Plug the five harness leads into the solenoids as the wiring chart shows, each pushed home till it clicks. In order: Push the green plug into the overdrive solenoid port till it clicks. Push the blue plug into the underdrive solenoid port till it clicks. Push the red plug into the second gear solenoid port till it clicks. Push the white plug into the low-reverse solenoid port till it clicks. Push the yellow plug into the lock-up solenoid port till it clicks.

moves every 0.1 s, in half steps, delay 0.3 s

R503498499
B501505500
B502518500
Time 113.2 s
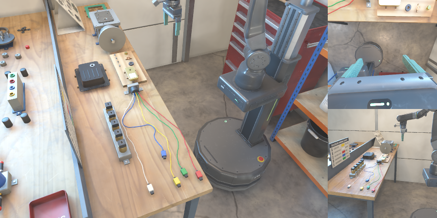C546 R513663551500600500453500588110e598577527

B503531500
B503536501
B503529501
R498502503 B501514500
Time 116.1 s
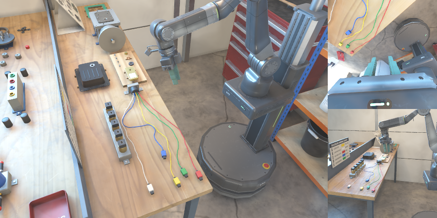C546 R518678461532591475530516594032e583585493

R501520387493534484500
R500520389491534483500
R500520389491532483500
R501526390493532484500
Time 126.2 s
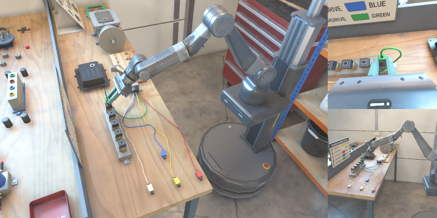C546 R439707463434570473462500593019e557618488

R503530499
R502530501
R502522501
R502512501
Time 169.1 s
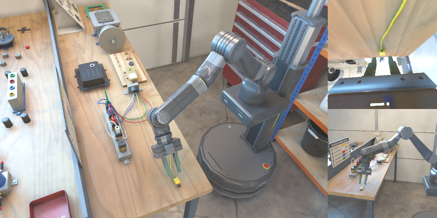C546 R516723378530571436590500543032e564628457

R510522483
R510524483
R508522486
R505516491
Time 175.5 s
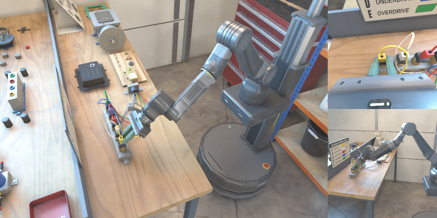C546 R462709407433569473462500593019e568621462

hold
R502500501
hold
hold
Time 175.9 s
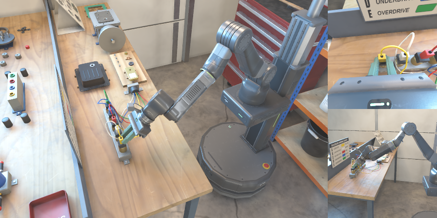C546 R462709407434570473462500593019e568621462

R501500503500500500513
hold
hold
hold
R509488505
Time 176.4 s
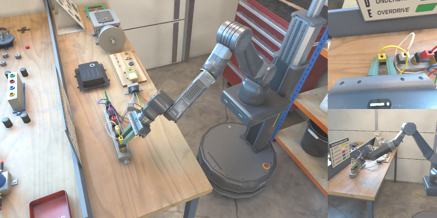C546 R462709407434570473463500593019e569621462

R522472510
R539452516
R552434521
R552434521
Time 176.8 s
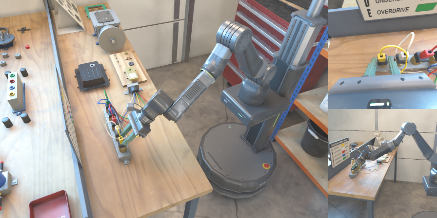C546 R462708408434570473463500593032e569620463

R541450517
R524472510
R510488506
hold
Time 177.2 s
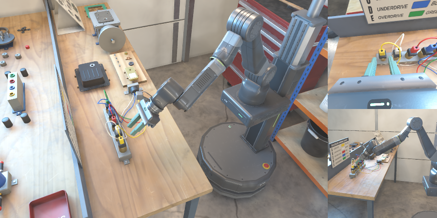C546 R472696411434570473463500593032e579610469

hold
hold
hold
hold
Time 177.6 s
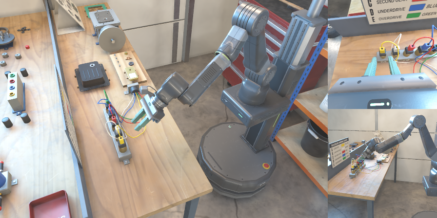C546 R475692413434570473463500593032e582607471

hold
hold
hold
hold
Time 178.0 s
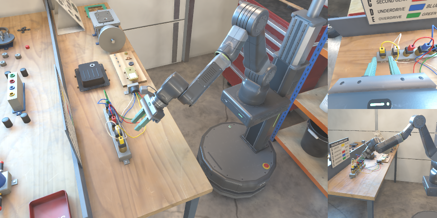C546 R475692413434570473463500593032e582608471

hold
hold
hold
hold
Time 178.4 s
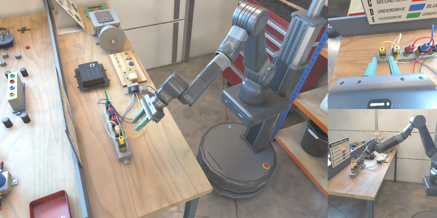C546 R475692413434570473463500593032e582608471

done
